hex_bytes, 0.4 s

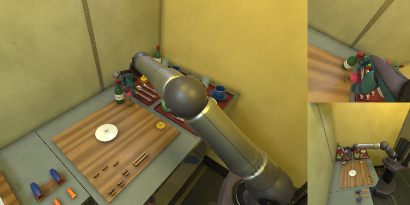R -116 592 754, 0 100 0, -55 0 83, 53, tips 15 13 124, 24 81 125, 6 81 125, -10 40 66, -21 39 59. Base. Camera 707, 0 67 74, 100 -1 0

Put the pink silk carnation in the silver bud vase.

7EA7DD90E80080080098F80085D80080179C8038007927FF800800800800800800800800800
